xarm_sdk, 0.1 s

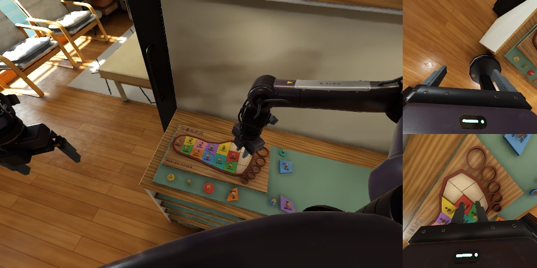R 413 -269 77, 0 0 -100, -97 -24 0, 26. L 436 289 255, 0 0 -100, 0 -100 0, 110. Base. Camera 126 -20 677, 56 -17 -81, -29 -96 0
right.set_servo_cartesian([413.3, -269.1, 76.8, -179.8, -0.2, -76.3])
right.set_gripper_position(198)
left.set_servo_cartesian([435.6, 288.7, 254.8, 180.0, 0.1, 0.0])
left.set_gripper_position(850)
base.move(0.0, 0.0, 0.0)

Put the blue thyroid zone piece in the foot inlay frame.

right.set_servo_cartesian([390.7, -312.3, 86.3, -179.9, -0.2, -80.3])
left.set_servo_cartesian([434.8, 287.7, 255.6, 180.0, 0.0, 0.0])
base.move(0.0, -0.1, 0.0)
